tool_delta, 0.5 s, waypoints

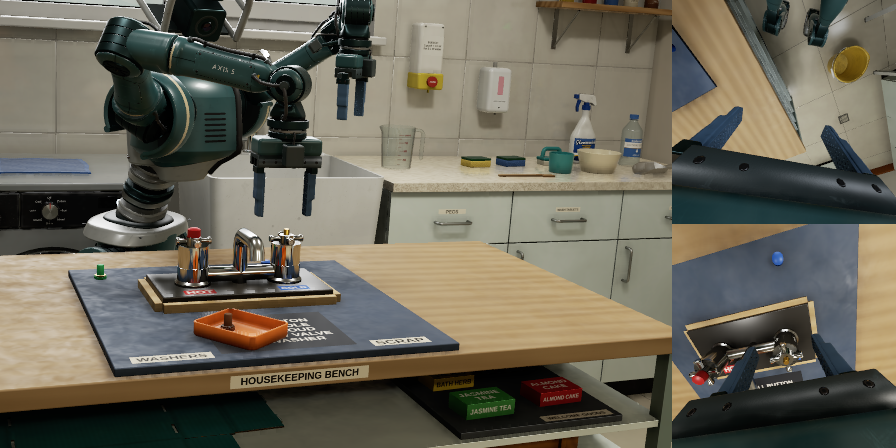R -71 311 1608, -1 100 1, 93 1 37, 74. L 42 181 2054, 0 100 0, 31 0 95, 110. Base. Camera 458, 1 20 98, 100 -6 0

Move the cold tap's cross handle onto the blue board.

R462496534500500501500 L500500500 B500500501
